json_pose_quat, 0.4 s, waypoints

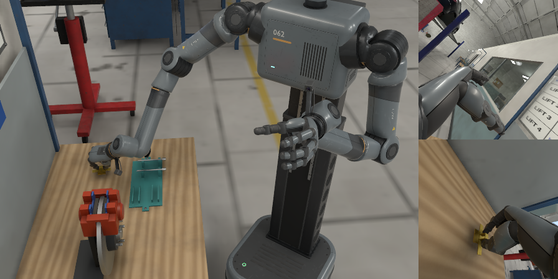R 412 -639 37, -30 -34 -89, 47 -87 17, 1, tips 16 33 124, 25 59 125, 6 44 67, -13 41 60. L 559 136 586, 81 -58 3, -55 -79 -27, 96, tips 17 13 122, 29 -106 123, 6 -107 125, -18 -107 121. Camera 1218 428 1121, -66 -45 -60, -56 83 0
{"right": {"position": [0.412, -0.639, 0.037], "rotation": [0.133, 0.947, 0.220, -0.191], "gripper": 0.001, "thumb": [0.016, 0.033, 0.124], "index": [0.025, 0.059, 0.125], "middle": [0.006, 0.044, 0.067], "ring": [-0.013, 0.041, 0.060]}, "left": {"position": [0.559, 0.136, 0.586], "rotation": [0.124, 0.627, -0.299, 0.709], "gripper": 0.096, "thumb": [0.017, 0.013, 0.122], "index": [0.029, -0.106, 0.123], "middle": [0.006, -0.107, 0.125], "ring": [-0.018, -0.107, 0.121]}}

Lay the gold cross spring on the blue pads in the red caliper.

{"right": {"position": [0.439, -0.607, 0.100], "rotation": [0.128, 0.932, 0.292, -0.172], "gripper": 0.000, "thumb": [0.017, 0.040, 0.122], "index": [0.024, 0.052, 0.123], "ring": [-0.013, 0.041, 0.059]}}
